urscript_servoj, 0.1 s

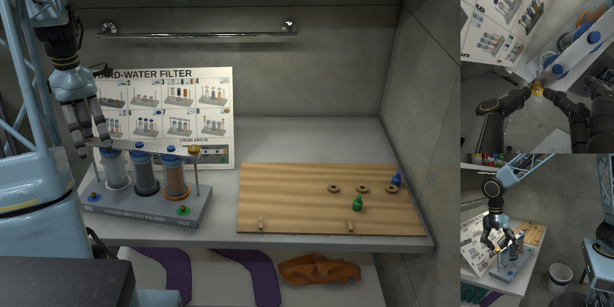R joints -28 23 -11 107 5 50 162, 643 200 209, 1 0 -100, -84 -54 -1, 22, tips 0 -24 176, 30 95 176, 0 21 178, -30 95 176. Torso joints 466. Base. Camera -258 -244 780, 81 7 -58, 6 -100 -3
servoj([-0.4833, 0.4049, -0.1877, 1.8696, 0.0914, 0.8690, 2.8221])
rq_move(219)
set_thumb([0.000, -0.024, 0.176])
set_index([0.030, 0.095, 0.176])
set_middle([0.000, 0.021, 0.178])
set_ring([-0.030, 0.095, 0.176])
set_torso([0.466])
set_base([0.000, 0.000, 0.0000])

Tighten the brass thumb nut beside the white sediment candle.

servoj([-0.4545, 0.4000, -0.1543, 1.8672, 0.0745, 0.8730, 2.6758])
rq_move(216)
set_index([0.030, 0.103, 0.172])
set_middle([0.000, 0.022, 0.178])
set_ring([-0.030, 0.103, 0.172])
set_base([0.000, 0.000, 0.0004])
